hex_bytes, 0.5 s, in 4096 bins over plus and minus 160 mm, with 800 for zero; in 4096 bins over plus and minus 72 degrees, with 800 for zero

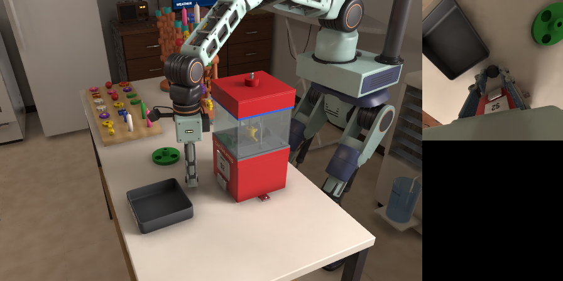R -66 534 738, 0 100 0, -13 0 99, 32. Base. Camera 578, -1 51 86, 100 3 0

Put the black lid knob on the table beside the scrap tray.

8018018E3800800800D80800800800
